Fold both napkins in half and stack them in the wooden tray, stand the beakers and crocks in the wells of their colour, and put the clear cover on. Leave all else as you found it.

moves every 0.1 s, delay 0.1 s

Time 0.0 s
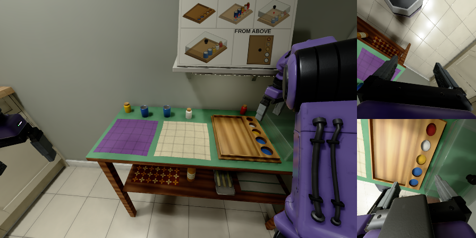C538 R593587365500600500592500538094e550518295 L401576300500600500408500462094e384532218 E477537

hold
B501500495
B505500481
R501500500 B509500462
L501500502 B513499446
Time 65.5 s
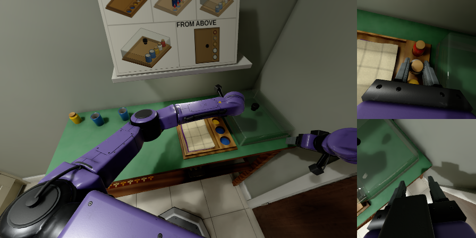C550 R621625320518584551595500467060e590515242 L544634377489579561598500519035e470591318 E519550

L500499499
L501490492
L502480485
L501474480
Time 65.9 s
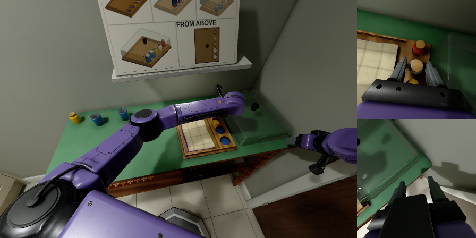C550 R621625320518584551595500467060e590515241 L544634376489579561598500519049e470590318 E519550

L496475480e493496505
L481480483e478503508
L463485486499500501511e461506512
L444490489e444509514
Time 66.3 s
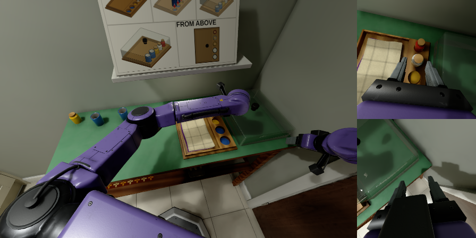C550 R621625320518584551595500467060e590515242 L543626370489579561598499519049e467589320 E519550

L432494491e432507513
L425496493e426507508
L423498494499500501500e424504503
L422499495e425502497
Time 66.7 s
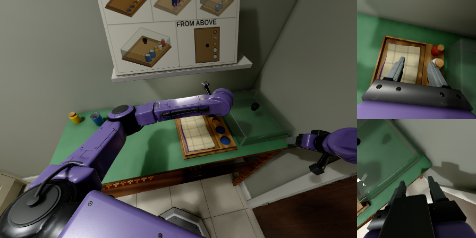C550 R621625320518584551595500467060e590515241 L525623367489579561598499518060e448591324 E519550

L422500496499500501500e424500491
L422501496e424500484
L422501497e425497478
L422501497e426493472
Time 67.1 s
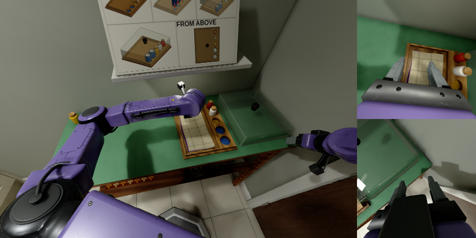C550 R621625320518584551595500467060e590515241 L503622365489579560598500518060e424592322 E519550

L422500498e427489466
L422501499e430486460
L421500500e433480454
L422501500e437474449
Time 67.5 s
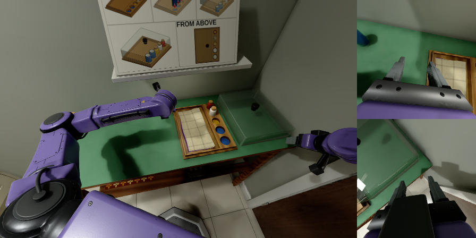C550 R621625320518584551595500467060e590515241 L476623365489579560598500518060e400590312 E519550

L422500500e444469445
L423500499500499500500e450467440
L423499499501499500500
L423500498
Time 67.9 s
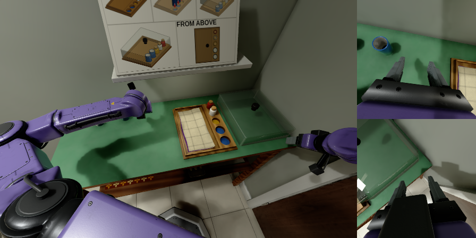C550 R621625320518584551595500467060e590515241 L451623365489579560598500518060e381581295 E519550

L423499498
L423499496
L424499495
L424499494
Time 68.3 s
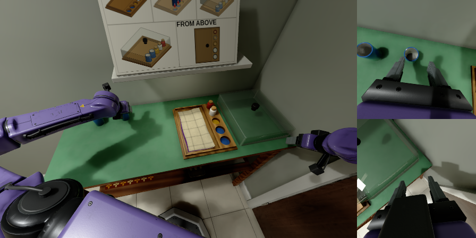C550 R621625320518584551595500467060e590515241 L429623364488579560598500519060e371568275 E519550

L424499493e497472448
L423498492
L423498491
L424499491
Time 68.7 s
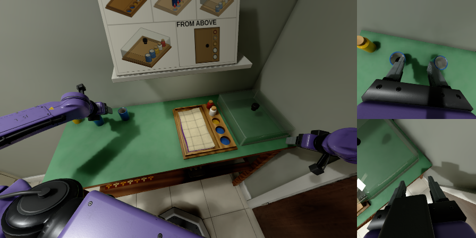C550 R621625320518584551595500467060e590515241 L402623362489579560598500519060e369560258 E519550

L424500492
L427502494
L433504496
L446506499
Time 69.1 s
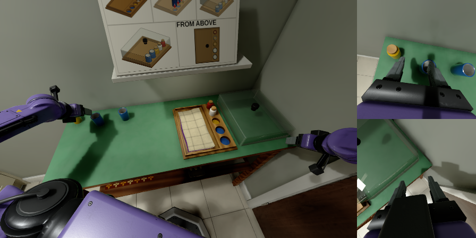C550 R621625320518584551595500467060e590515241 L378623360489579560598500519060e370556247 E519550

L460508502
L476507503
hold
R500500500
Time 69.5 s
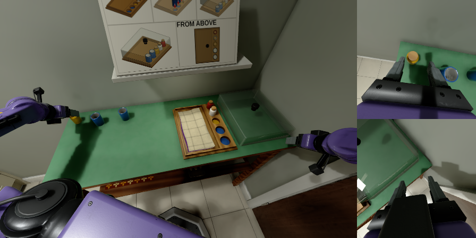C550 R621625320518584551595500467060e590515241 L364625360489579561598500519060e370558247 E519550

hold
hold
L499507504
L497514509
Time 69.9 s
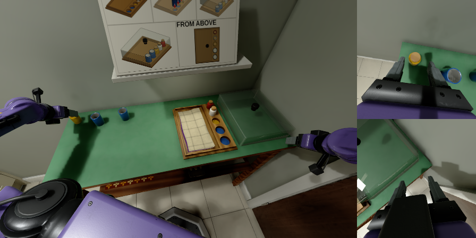C550 R621625320518584551595500467060e590515241 L362626360488579560598500519060e370558247 E519550

L496520514
L496523517
L496521515
L497517513
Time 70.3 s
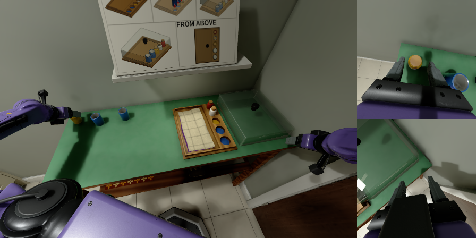C550 R621625320518584551595500467060e590515241 L361632365489579560598500519060e369560251 E519550

L498511508
L499506505500500500473
L500503503
L500502502
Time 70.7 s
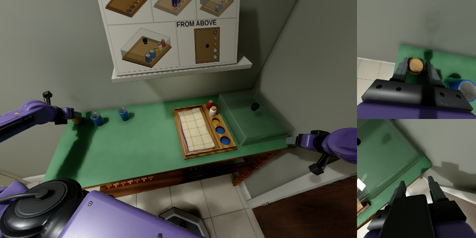C550 R621625320518584551595500467060e590515241 L360635367488579560598500519043e369562256 E519550

hold
hold
L500502501500500500492
hold
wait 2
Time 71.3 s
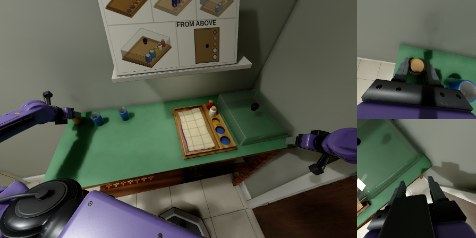C550 R621625320518584551595500467060e590515242 L360636368488579560598500519039e369562256 E519550

L505490501
L511476500
L525461499e502489489
L539453497e503486490
L552454496
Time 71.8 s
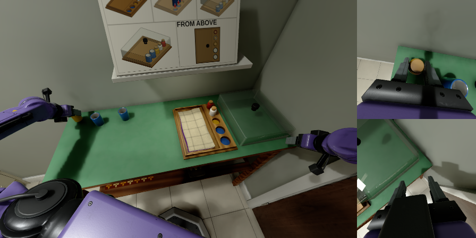C550 R621625320518584551595500467060e590515241 L363630367488579560598500519039e369561254 E519550

L560460496
L566471496
L570480496
L573488496
